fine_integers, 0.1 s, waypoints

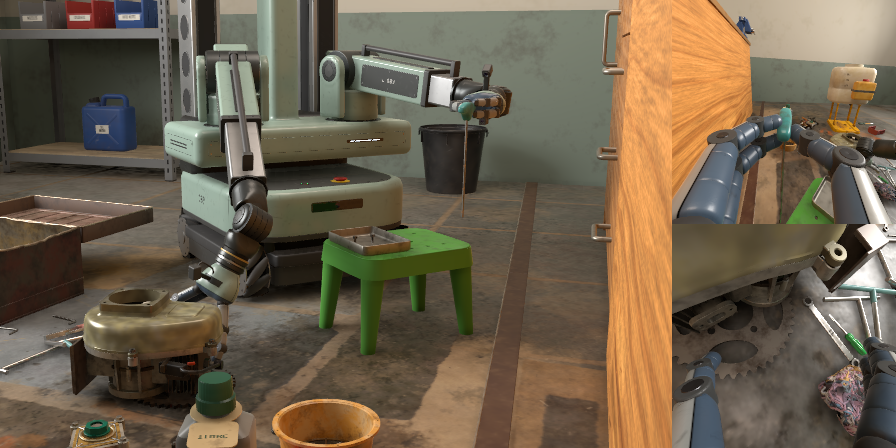R 573 -464 55, 0 -53 -85, -91 -34 22, 126, tips 0 -79 143, 12 89 139, -12 89 139. L 659 103 468, 64 -77 0, -77 -64 0, 5, tips 0 13 145, 12 -10 145, -12 -8 146. Camera 1989 -900 585, -87 45 -21, 46 89 0
57346,-46424,5491,22139,-14360,4093,12610,0,-7885,14306,1151,8896,13868,-1151,8909,13880,65876,10264,46812,17010,-7931,17029,493,0,1291,14466,1152,-1013,14521,-1151,-810,14556

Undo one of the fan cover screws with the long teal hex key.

57358,-45986,11610,23753,-14036,4694,11953,0,-6667,14539,1152,6739,14637,-1151,6760,14653,65862,10307,46836,17009,-7860,17031,0,0,-414,13694,1151,635,13709,-1152,666,13770
